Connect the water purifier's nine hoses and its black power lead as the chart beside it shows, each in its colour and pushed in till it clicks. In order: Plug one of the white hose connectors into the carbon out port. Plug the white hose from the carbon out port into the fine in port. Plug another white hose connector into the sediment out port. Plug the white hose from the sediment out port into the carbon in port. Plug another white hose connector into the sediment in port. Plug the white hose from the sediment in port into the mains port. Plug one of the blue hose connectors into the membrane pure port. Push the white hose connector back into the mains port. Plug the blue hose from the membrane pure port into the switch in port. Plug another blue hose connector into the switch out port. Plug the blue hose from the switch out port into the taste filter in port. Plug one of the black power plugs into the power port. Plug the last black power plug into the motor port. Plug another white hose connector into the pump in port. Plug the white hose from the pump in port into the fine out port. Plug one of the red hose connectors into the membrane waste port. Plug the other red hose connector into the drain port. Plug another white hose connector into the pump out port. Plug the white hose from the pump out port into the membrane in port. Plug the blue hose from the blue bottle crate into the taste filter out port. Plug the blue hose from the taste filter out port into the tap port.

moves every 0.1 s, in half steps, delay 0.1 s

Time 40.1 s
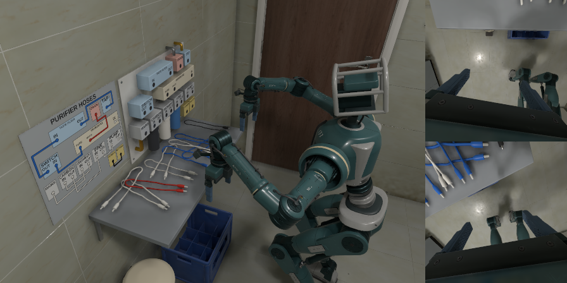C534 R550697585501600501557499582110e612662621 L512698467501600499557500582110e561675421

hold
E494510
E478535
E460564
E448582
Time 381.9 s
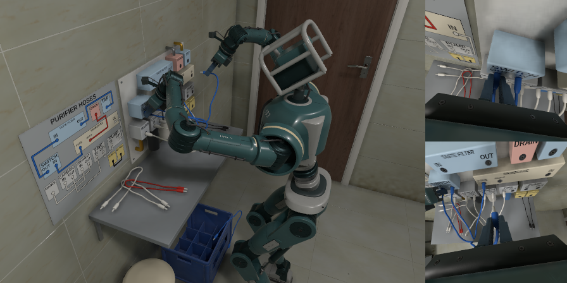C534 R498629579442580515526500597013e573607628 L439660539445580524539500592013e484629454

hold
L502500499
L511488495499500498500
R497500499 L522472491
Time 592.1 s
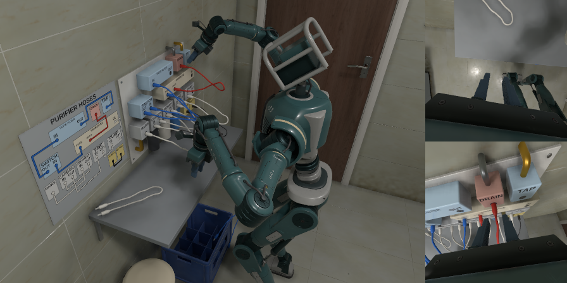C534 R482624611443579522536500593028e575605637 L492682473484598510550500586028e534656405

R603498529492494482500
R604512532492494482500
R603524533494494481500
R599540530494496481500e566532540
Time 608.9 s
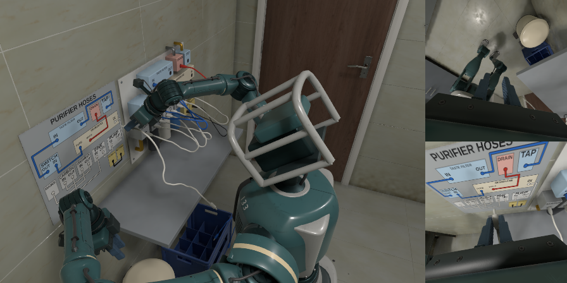C534 R435633477429567521528500596013e531613511 L442691397537592509476500597028e456635325

R503444501500506500500 L478510574509470479500
R501446502500506500500 L478510574511472480500
R500448500500504500500 L478510574511472480500
R500446500500504500500e499476477 L479508575511470480500
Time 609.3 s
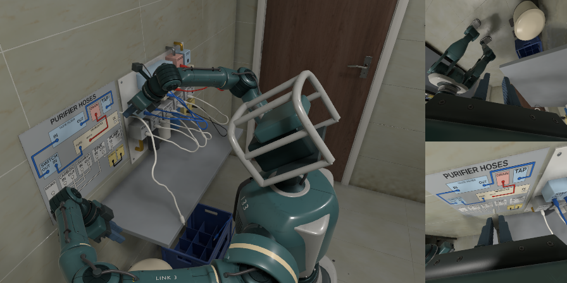C534 R435621477430567524532500595013e530608506 L438693413548585523456500590028e452640337

R500446500501504502500e498474473 L477508576512470482500
R500448500500506500500e498478473 L476508574513472484500
R500446500500506500500 L478510567514474486500
R501448502 L480508558513476488500e496536528
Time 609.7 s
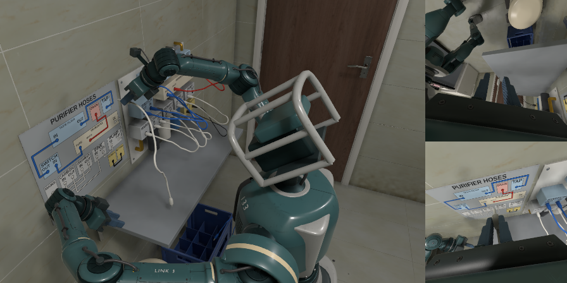C534 R436608477431567527536500593013e530602499 L432695431552574543436500577028e449648349

R500456500503504501500 L485506543510482492500
R500466500 L489504531506488493500
R500478500500502500500 L494502517505492496500
R501486502 L497500510
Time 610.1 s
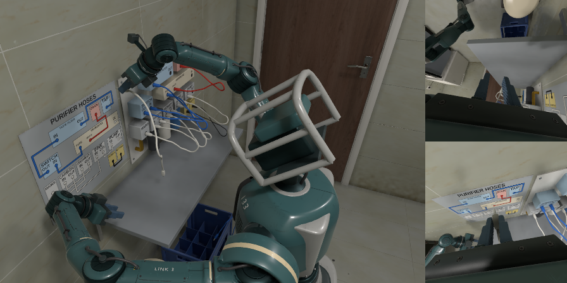C534 R435600477431567529538499592013e529599496 L429696439551568553428500569028e449653353

R500494500
hold
hold
hold
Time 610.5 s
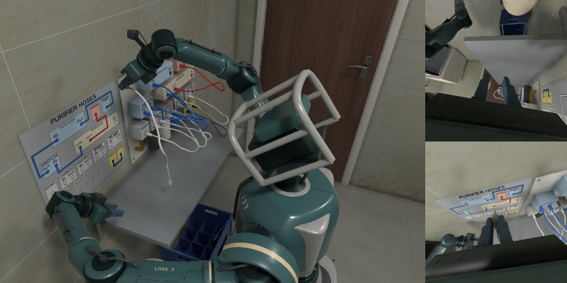C534 R436598477431567529538499592013e529599495 L429696440550567554427500568028e449653353

L500500500
hold
hold
hold
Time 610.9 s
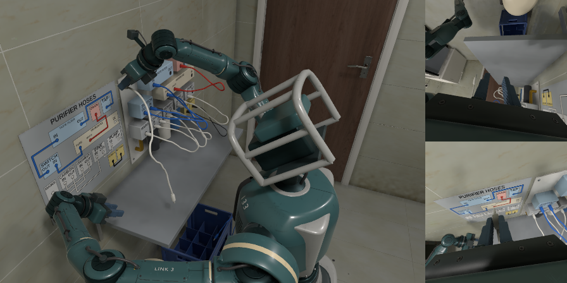C534 R436599477431567529538499592013e529599495 L429696440550567554427500568028e449653353

hold
hold
hold
hold
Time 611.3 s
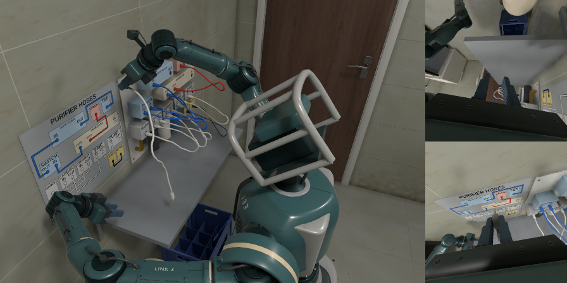C534 R435599477431567529538500592013e529599495 L429696440550567554427500568028e449653353

hold
hold
hold
hold
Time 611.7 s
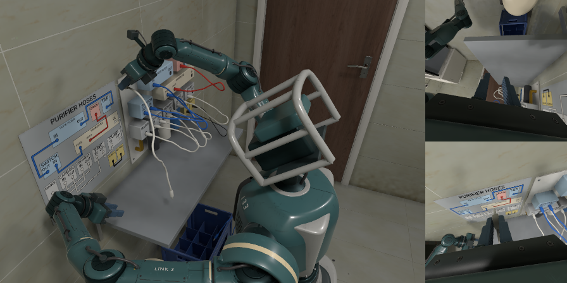C534 R435599477431567529538500592013e529599495 L429696440550567554427500568028e449653353

hold
hold
hold
hold
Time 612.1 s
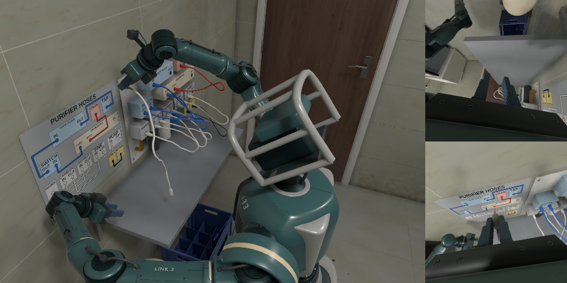C534 R436599477431567529538500592013e529599495 L429696440550567554427500568028e449653353

hold
hold
hold
hold
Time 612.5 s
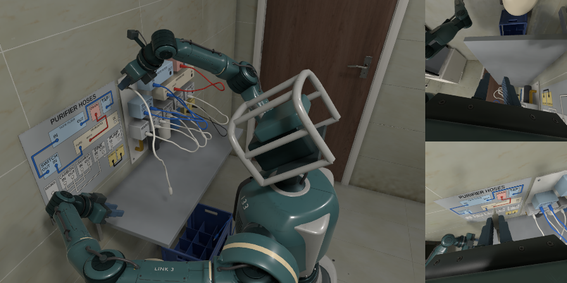C534 R436599477431567529538500592013e529599495 L429696440550567554427500568028e449653353

hold
hold
hold
hold
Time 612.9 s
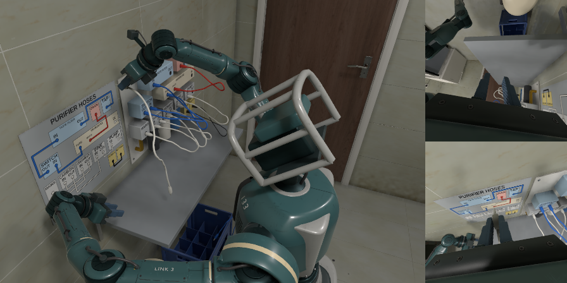C534 R436599477431567529538500592013e529599495 L429696440550567554427500568028e449653353

hold
hold
hold
hold
